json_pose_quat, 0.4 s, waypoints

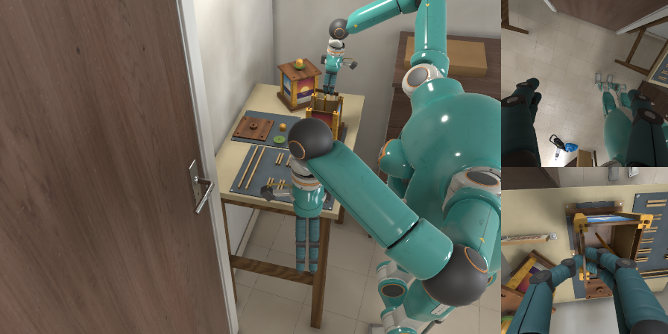R 285 -549 176, 9 6 -99, 23 97 8, 0, tips 0 -9 145, 12 8 147, -12 7 146. L 399 351 417, 0 -1 -100, 0 -100 1, 126, tips 0 75 145, 12 -74 147, -12 -74 147. Base. Camera 430 937 1111, 9 -74 -66, -100 -7 -5
{"right": {"position": [0.285, -0.549, 0.176], "rotation": [0.043, 0.118, 0.991, 0.037], "gripper": 0.000, "thumb": [0.000, -0.009, 0.145], "index": [0.012, 0.008, 0.147], "middle": [-0.012, 0.007, 0.146]}, "left": {"position": [0.399, 0.351, 0.417], "rotation": [0.004, 1.000, 0.000, 0.002], "gripper": 0.126, "thumb": [0.000, 0.075, 0.145], "index": [0.012, -0.074, 0.147], "middle": [-0.012, -0.074, 0.147]}, "base": [0.000, 0.000, 0.000]}

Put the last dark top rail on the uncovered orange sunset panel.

{"right": {"position": [0.284, -0.549, 0.174], "rotation": [0.044, 0.118, 0.991, 0.035], "thumb": [0.000, -0.002, 0.142], "index": [0.012, 0.002, 0.144], "middle": [-0.012, 0.001, 0.143]}, "left": {"position": [0.398, 0.351, 0.417]}}
